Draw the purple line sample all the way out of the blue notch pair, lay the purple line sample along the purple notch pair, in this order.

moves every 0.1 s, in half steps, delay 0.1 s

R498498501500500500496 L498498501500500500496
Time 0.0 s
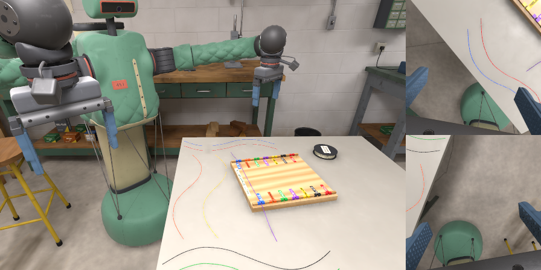C529 R443560334500600500422500437110e321523368 L556580454500600500422500437110e578544578

R510502505500502500500 L495500497500502500500
R529508509500504500487 L488504489500504500488
R553516515500508500500 L481510482500508500500
R577524520500512500491 L475514474500512500491
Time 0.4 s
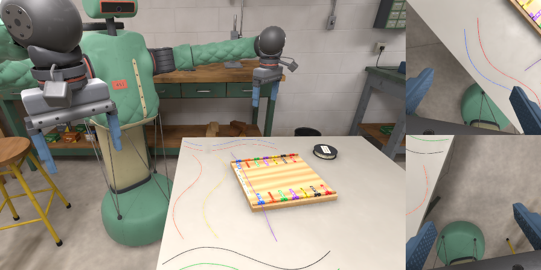C529 R447562335500600500421500439097e324523367 L555581452500600500421500439097e578544576

R588530524500514500500e591500489 L469518468500514500500
R591534524499514498491e591500492 L468520467500516500491
R586534525499514498500e593506493 L468520470500514500500
R588536527499514498491e598512494 L467518468499514498491
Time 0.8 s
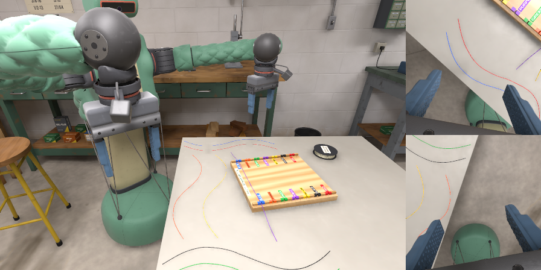C529 R466570339500600500415500448079e340523365 L549586445500600501414500448079e578545568

R585538524500514500500e598516496 L468522470499514498500
R586542523500514500491e599516501 L467524468498514501491
R586544523499514498500 L469526468498514501500
R588546524499514498491 L468524467500514500491
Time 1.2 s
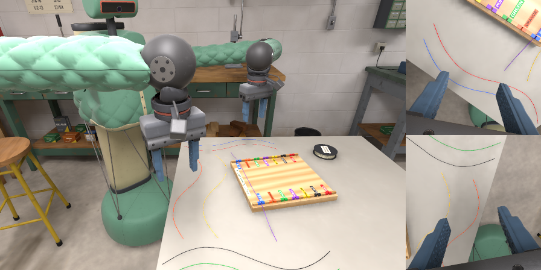C529 R486579344499600500410499457061e358524365 L542592438500600500410500457061e578547560

R588548524499514498500 L468526467500514500500
R588550524499514498491 L468528467500514500491e493510447
R588552524499514498500 L468530467500514500500
R588554524499514498496 L465530467499516498496
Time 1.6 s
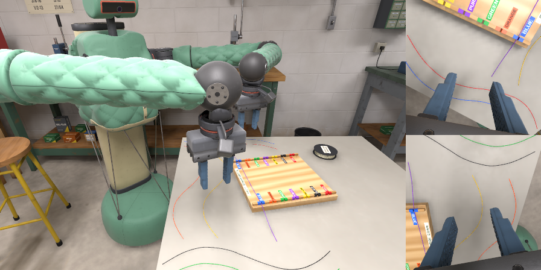C529 R506590349499600500405499468043e377528367 L536599430500600500405500468043e577549551

R584554522500514497500 L468534470499514498500
R585556524502514499500e606544529 L468532467500514500500
R578552522500514500500e601540533 L471530470500512500500
R567546518499512498500e589542531 L473526476500512500500
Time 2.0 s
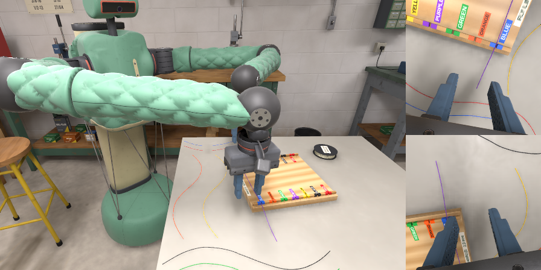C529 R525603354499600501402500478039e397535371 L529606423500600501402500478039e575552542

R547534512499508498500e569536527 L479520482498508501500
R529522509499504498500e553532520 L484512488497506500500
R515508505499502498500 L492504494
hold
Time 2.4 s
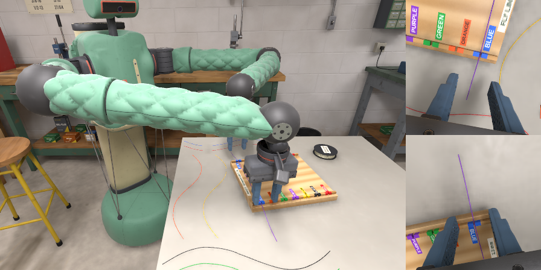C529 R535611357499600500401500483039e409539376 L526611420500600500401500484039e574554537

R497498500 L497496500
L497496500
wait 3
R496494501 L496494501
R493494501 L494494500
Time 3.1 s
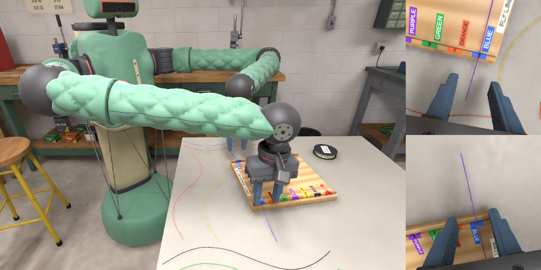C529 R536611357500600500401500483039e410540376 L526611419500600499401500484039e574554536

hold
hold
R498496501
R498498501500500500496 L498498501502500499496
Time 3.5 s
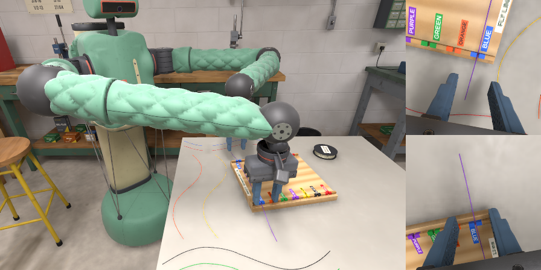C529 R535611357500600500401500484039e410540376 L525611419500600499401500484039e574554536

R499510496 L497510503
R499524490500502500487 L495526504500500500488
R501538492 L498540504
R500544494500500500493 L500544503500500500492
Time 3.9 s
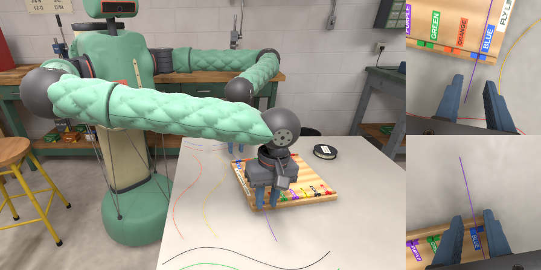C529 R536615355500600500401500484026e411542376 L525615420500600500401500484027e574556536

R499536498 L497536503e498518491
R498522501 L497524503e499514490
R497510503 L496510501
hold
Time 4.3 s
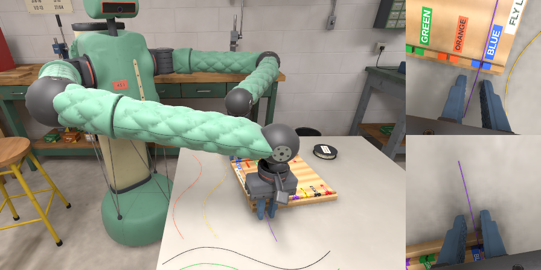C529 R536622355499600500401499484019e412546376 L525623420500600500401500484019e574559536

L498498501
R497496500499500498481 L500496500500500500481
hold
hold
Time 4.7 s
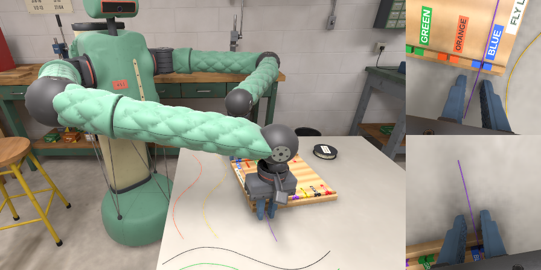C529 R536623355500600500401500484017e412546376 L525623420500600500401500484009e574559536

hold
hold
hold
R498478501 L498478501
R504456502 L504456502
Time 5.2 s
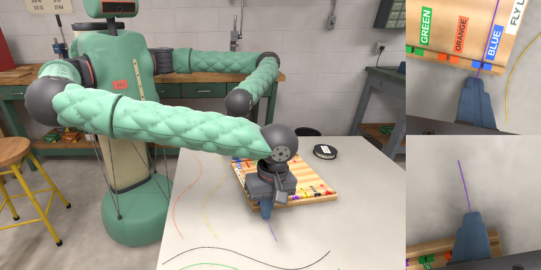C529 R536622355500600500401500484000e411546376 L525622420500600500401500484000e574559536

R527442506 L527442506
R553444509 L552442510
R576468513 L574468515e506494524
R581496514500500500500 L583498515e506504524
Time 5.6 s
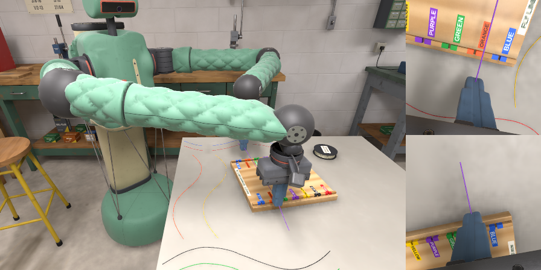C529 R545611356500600500401500484000e418543380 L534611422500600500401500484000e575555540

R573518513 L574518512e504510520
R550526509 L550526509e502520509
R525526504 L527524506e500522497
R510518502 L510518502
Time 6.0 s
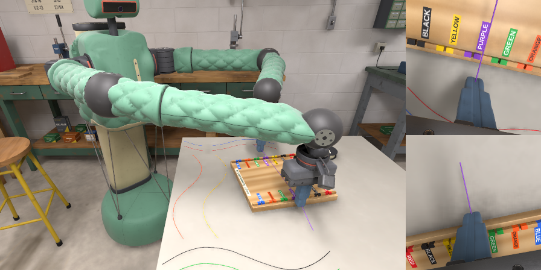C529 R559616358499600500401500484000e435548391 L548616424500600500401500484000e577556547

R498512501 L500510503
R498502504 L500502503
R497496500 L498498501
R497496500
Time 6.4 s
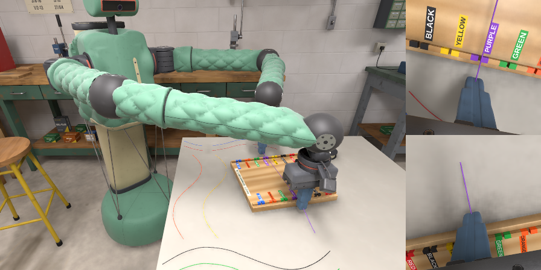C529 R560618359500600500401500484000e437549393 L549619424500600500401500484000e577557548

hold
R496496501 L497496500
R496498501 L497498500
R496500501 L497502500
R496502501 L498506501
